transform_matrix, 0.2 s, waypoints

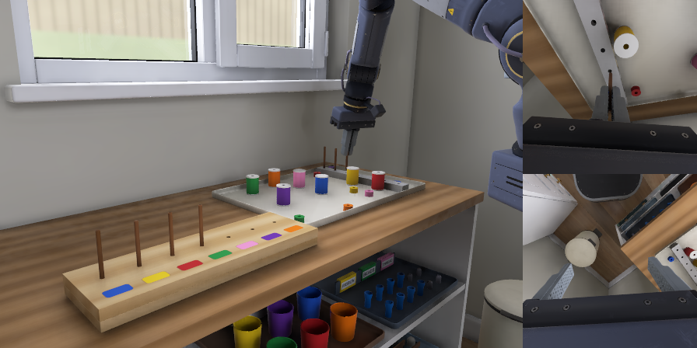R 377 -10 291, 0 0 -100, 0 100 0, 110. L 595 342 85, 25 7 -97, -28 96 0, 4. Base. Camera -527 665 289, 97 -8 -23, -8 -100 0
right matrix: -1.000 0.000 -0.003 0.377 0.000 1.000 -0.002 -0.010 0.003 -0.002 -1.000 0.291; gripper: 0.110
left matrix: -0.927 -0.282 0.246 0.595 -0.273 0.959 0.073 0.342 -0.257 0.001 -0.966 0.085; gripper: 0.004
base: 0.000 0.000 0.000

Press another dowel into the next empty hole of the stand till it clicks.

right matrix: -1.000 0.000 -0.001 0.377 0.000 1.000 -0.001 -0.010 0.001 -0.001 -1.000 0.292
left matrix: -0.886 -0.399 0.236 0.547 -0.386 0.917 0.102 0.375 -0.257 0.000 -0.966 0.145; gripper: 0.000
base: 0.000 0.000 -0.001
